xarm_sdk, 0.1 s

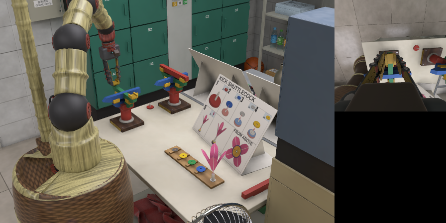R 398 631 214, 6 0 -100, 99 12 6, 33. Base. Camera -177 -1082 983, 40 79 -47, 88 -47 -3
arm.set_servo_cartesian([398.2, 630.5, 213.7, 176.8, 0.3, 97.1])
arm.set_gripper_position(215)
base.move(0.0, 0.0, 0.0)

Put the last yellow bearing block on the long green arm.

arm.set_servo_cartesian([398.8, 630.5, 209.7, 176.8, 0.3, 97.1])
arm.set_gripper_position(163)
base.move(0.2, -0.1, 0.0)
